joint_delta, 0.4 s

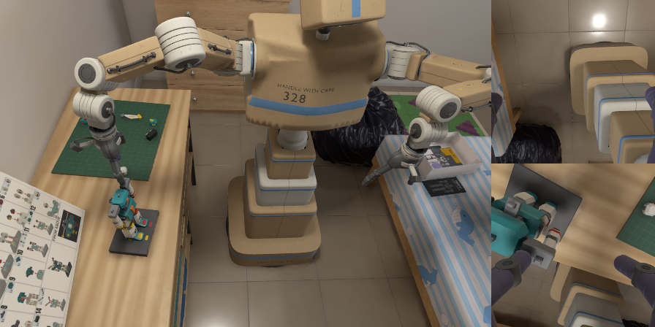R joints 133 17 110 89 57 40 -37, 310 -593 1030, 1 0 -100, -96 -29 -1, 76, tips 0 -47 147, 0 46 146. L joints 115 32 -99 117 -84 19 -96, 346 220 995, 0 0 -100, 0 -100 0, 126, tips 0 75 146, 0 -74 147. Torso joints 497. Base. Camera 876 -313 1784, -61 9 -79, 6 100 7

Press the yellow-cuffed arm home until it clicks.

R501500502492500508506501t500500499i500500500 B500500500
